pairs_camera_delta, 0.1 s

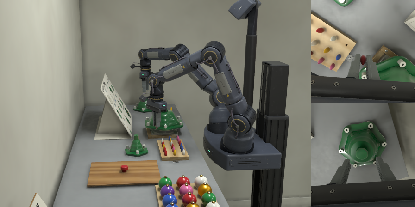R -64 -92 2462, 0 97 25, 26 -25 94, 54. L 5 102 1891, 0 97 25, -58 -21 79, 12. Base. Camera 1524, 0 -97 -26

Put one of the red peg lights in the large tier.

R: position x=+0 y=+0 z=+0 | L: position x=-22 y=-28 z=+35 rotation rx=+0.1 ry=+0.1 rz=+0.2 grip=-5 | base forward=+0 left=+0 turn_left=+0.0
